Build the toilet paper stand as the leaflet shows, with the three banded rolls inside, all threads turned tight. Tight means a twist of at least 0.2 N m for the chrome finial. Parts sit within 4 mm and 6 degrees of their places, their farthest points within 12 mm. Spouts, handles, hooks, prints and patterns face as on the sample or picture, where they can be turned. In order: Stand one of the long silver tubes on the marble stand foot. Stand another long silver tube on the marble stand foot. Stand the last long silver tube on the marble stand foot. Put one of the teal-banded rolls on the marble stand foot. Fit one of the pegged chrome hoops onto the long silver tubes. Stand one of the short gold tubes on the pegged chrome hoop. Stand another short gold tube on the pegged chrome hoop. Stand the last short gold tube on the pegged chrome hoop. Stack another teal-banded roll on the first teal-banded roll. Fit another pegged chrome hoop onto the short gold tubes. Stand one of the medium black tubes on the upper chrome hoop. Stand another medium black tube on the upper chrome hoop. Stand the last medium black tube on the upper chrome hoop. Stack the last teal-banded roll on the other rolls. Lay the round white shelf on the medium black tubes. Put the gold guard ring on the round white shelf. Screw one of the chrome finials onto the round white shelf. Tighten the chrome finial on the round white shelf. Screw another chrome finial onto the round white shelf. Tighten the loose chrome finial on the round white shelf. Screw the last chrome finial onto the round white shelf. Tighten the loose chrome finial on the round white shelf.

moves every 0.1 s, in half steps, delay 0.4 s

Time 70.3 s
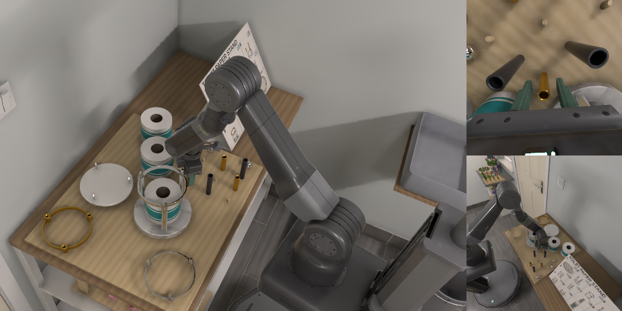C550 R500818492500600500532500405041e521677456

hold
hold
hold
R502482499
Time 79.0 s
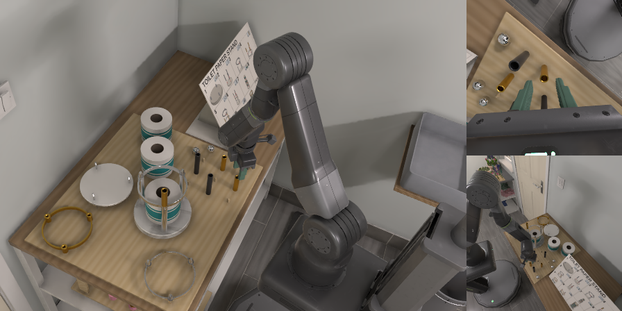C550 R540803490500600500532500405039e546658457

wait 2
R499516498
R499536498
R498552500
R500558500
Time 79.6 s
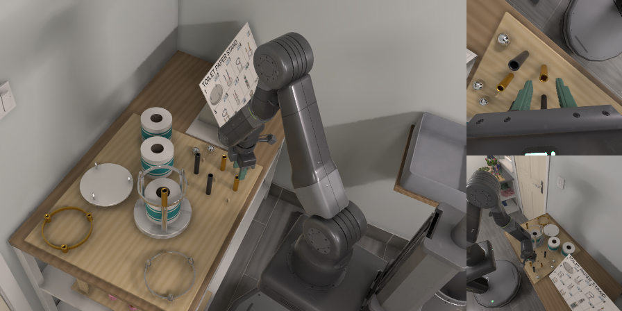C550 R540803490500600500532500405039e547658457

R500550498
R500534498
R500516498
hold
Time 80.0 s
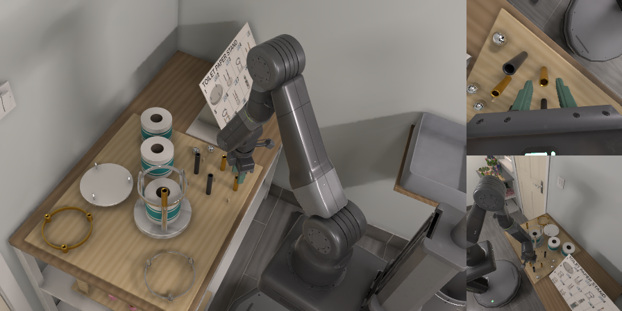C550 R540810490500600500532500405039e542663461

hold
R500498498500500500461
hold
hold
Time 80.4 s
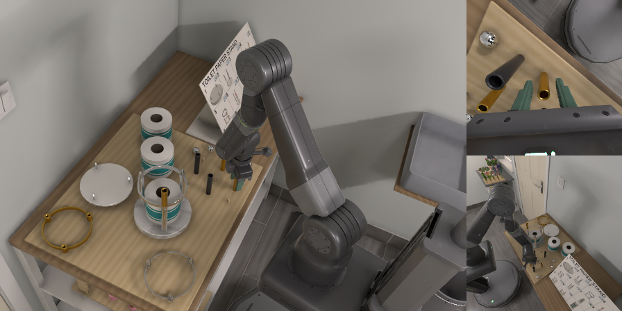C550 R540818490500600500532500405039e538670466

hold
hold
hold
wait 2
R502482499
